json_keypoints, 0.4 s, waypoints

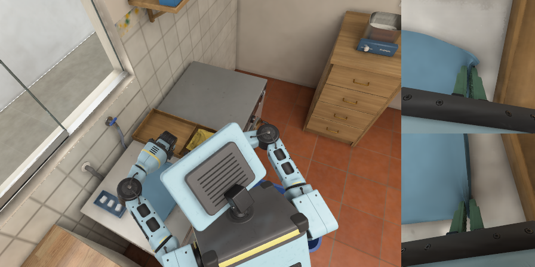R 468 107 869, 17 34 -92, 58 -79 -19, 8. L 626 213 869, 11 31 -94, 60 -78 -19, 7. Base. Camera -86 140 2023, 56 -13 -82, -35 -93 -10
{"right": {"points": [447.5, 66.1, 979.5, 459.5, 118.3, 871.2, 475.5, 96.4, 865.9]}, "left": {"points": [613.2, 175.4, 982.2, 634.0, 202.4, 866.4, 617.9, 223.1, 871.4]}, "base": [0.0, 0.0, 0.000]}

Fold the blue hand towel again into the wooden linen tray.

{"right": {"points": [445.4, 68.6, 977.6, 458.7, 119.5, 869.0, 473.6, 98.6, 864.2]}, "left": {"points": [613.0, 178.4, 980.6, 633.4, 206.1, 864.9, 617.6, 226.3, 869.9]}, "base": [-0.1, 0.1, 0.001]}
